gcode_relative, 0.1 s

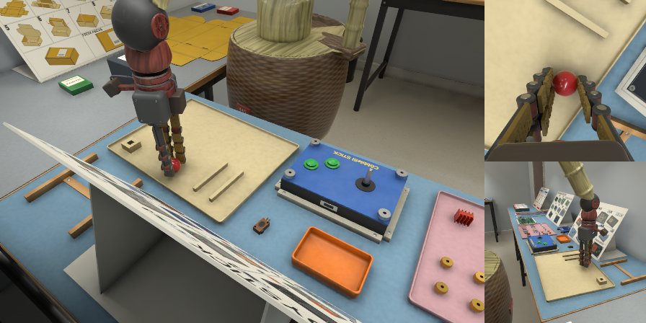R 545 144 33, 1 0 -100, 76 64 1, 31. Camera 764 599 457, -51 -55 -66, -72 69 -1

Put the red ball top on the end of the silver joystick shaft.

G91 G1 X-0.2 Y0.3 Z6.5 A0.0 B0.0 C0.0 S23.8
